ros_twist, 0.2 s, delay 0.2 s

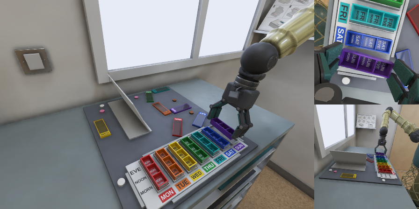R 513 -242 68, 7 16 -98, 92 -38 1, 95. Base. Camera 447 228 398, 52 -67 -53, -77 -64 4

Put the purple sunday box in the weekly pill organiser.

twist: {linear: {x: -0.001, y: -0.002, z: -0.004}, angular: {x: 0.00, y: 0.00, z: 0.00}}
gripper: {position: 0.086}
cmd_vel: {linear: {x: 0.000, y: 0.000}, angular: {z: 0.00}}
